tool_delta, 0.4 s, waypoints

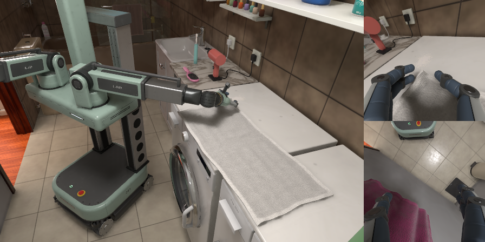R -838 570 580, 0 100 0, 84 0 -54, 126, tips 0 -75 146, 12 74 147, -12 74 147. L 247 598 1064, 55 40 74, 72 22 -66, 39, tips 0 29 145, 12 -27 147, -12 -27 146. Camera 1497, 0 57 82, 100 -1 0

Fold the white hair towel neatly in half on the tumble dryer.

R500500500 L517499356493466495501t500500500i500500500m500499500
